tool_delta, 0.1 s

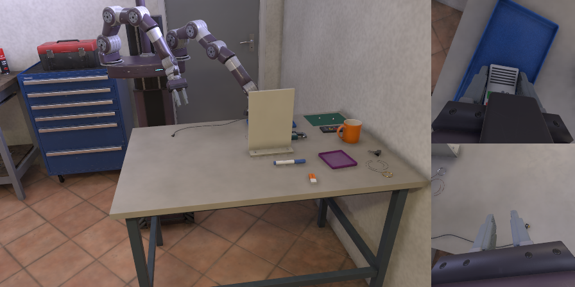R -188 551 1549, 28 79 -55, -89 -1 -46, 29. L 259 698 1625, 47 87 16, 31 1 -95, 55. Base. Camera 1522, -2 45 89, 100 4 0

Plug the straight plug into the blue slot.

R500500500 L499500501500500500509 B500500500
